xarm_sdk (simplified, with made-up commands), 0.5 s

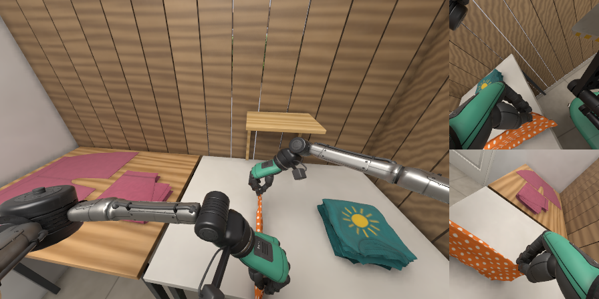R 533 -49 944, -1 0 -100, 8 100 0, 0, tips 12 41 124, 22 49 125, 4 52 126, -13 47 121, -28 49 109. L 263 -49 946, -1 -2 -100, 3 100 -2, 0, tips 16 -39 126, 23 -53 127, 7 -50 127, -13 -47 122, -28 -49 109. Base. Camera 126 14 1368, 84 13 -52, 15 -99 -1
right.set_servo_cartesian([533.2, -49.0, 944.3, -179.8, -0.7, 175.5])
right.set_gripper_position(0)
right.move_thumb(12.4, 41.1, 123.6)
right.move_index(21.8, 48.7, 125.2)
right.move_middle(3.9, 51.9, 125.6)
right.move_ring(-12.9, 46.8, 121.1)
right.move_little(-27.7, 49.3, 109.3)
left.set_servo_cartesian([263.4, -48.9, 945.9, -178.7, -0.3, 178.1])
left.set_gripper_position(0)
left.move_thumb(16.4, -39.1, 125.9)
left.move_index(22.5, -53.4, 126.6)
left.move_middle(7.4, -50.5, 126.6)
left.move_ring(-12.5, -46.9, 121.8)
left.move_little(-28.0, -49.3, 109.3)
base.move(0.0, 0.0, 0.0)

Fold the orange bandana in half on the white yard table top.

right.set_servo_cartesian([532.9, -16.6, 907.5, -179.8, -0.4, 174.5])
right.move_thumb(20.0, 77.3, 103.0)
right.move_index(18.9, 27.6, 114.5)
right.move_middle(4.7, 41.1, 119.9)
right.move_ring(-12.8, 46.7, 121.1)
right.move_little(-27.6, 49.8, 109.3)
left.set_servo_cartesian([262.3, -16.0, 909.2, -176.1, -0.5, 178.1])
left.move_thumb(20.9, -83.0, 102.2)
left.move_index(18.2, -28.5, 114.3)
left.move_middle(4.7, -37.0, 119.2)
left.move_ring(-12.5, -46.8, 121.8)
left.move_little(-27.9, -49.8, 109.3)
base.move(0.1, 0.0, 0.0)
